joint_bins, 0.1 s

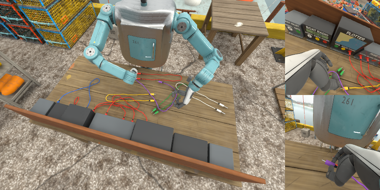R joints 76 9 -93 86 111 -102 -73, 292 -60 909, -14 -43 -89, -95 30 0, 1, tips 18 34 106, 19 57 107, 6 45 63. L joints 15 55 -2 115 74 -75 79, 455 279 982, -1 -82 -57, -74 -38 56, 14, tips 17 -26 107, 17 -67 108, 7 -43 74. Torso joints 328. Base. Camera 862 221 1672, -49 -16 -86, -27 96 -3

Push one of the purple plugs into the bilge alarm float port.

128 128 128 128 128 128 128 0 128 128 128 128 128 128 128 128 128 128 128 128 128 128 128 128 38 128 128 128 128 128 128 128 128 128 128 128 110 128
